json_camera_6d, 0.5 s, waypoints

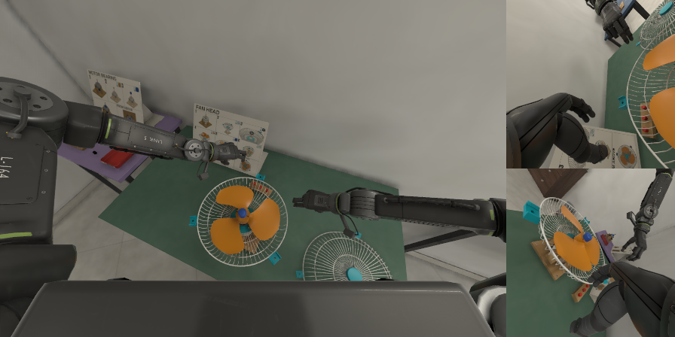R 191 138 609, -2 32 95, -96 -26 7, 64, tips 13 1 105, 19 77 106, 6 78 106, -8 34 56, -18 33 50. L -71 -30 659, 11 24 96, -95 30 3, 46, tips 13 -10 104, 20 -68 105, 5 -69 105, -8 -34 55, -18 -33 50. Base. Head 0 54. Camera 789, 0 -58 -81
{"right": {"position": [0.191, 0.138, 0.609], "rotation": [-0.265, 0.912, -0.313, -0.964, -0.257, 0.068], "gripper": 0.064, "thumb": [0.013, 0.001, 0.105], "index": [0.019, 0.077, 0.106], "middle": [0.006, 0.078, 0.106], "ring": [-0.008, 0.034, 0.056], "little": [-0.018, 0.033, 0.050]}, "left": {"position": [-0.071, -0.030, 0.659], "rotation": [0.279, 0.924, -0.261, -0.954, 0.298, 0.034], "gripper": 0.046, "thumb": [0.013, -0.010, 0.104], "index": [0.020, -0.068, 0.105], "middle": [0.005, -0.069, 0.105], "ring": [-0.008, -0.034, 0.055], "little": [-0.018, -0.033, 0.050]}, "base": [0.000, 0.000, 0.000], "head": [0.001, 0.949]}

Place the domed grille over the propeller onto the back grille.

{"right": {"position": [0.191, 0.139, 0.609], "rotation": [-0.265, 0.912, -0.312, -0.964, -0.257, 0.069], "gripper": 0.064, "thumb": [0.013, 0.001, 0.105], "index": [0.020, 0.077, 0.105], "middle": [0.006, 0.079, 0.106], "ring": [-0.008, 0.034, 0.056], "little": [-0.018, 0.033, 0.050]}, "left": {"position": [-0.072, -0.030, 0.659], "rotation": [0.280, 0.924, -0.261, -0.954, 0.298, 0.034], "gripper": 0.046, "thumb": [0.013, -0.010, 0.104], "index": [0.020, -0.068, 0.105], "middle": [0.005, -0.069, 0.105], "ring": [-0.009, -0.035, 0.055], "little": [-0.018, -0.033, 0.049]}, "base": [0.008, 0.060, -0.236], "head": [0.004, 0.950]}
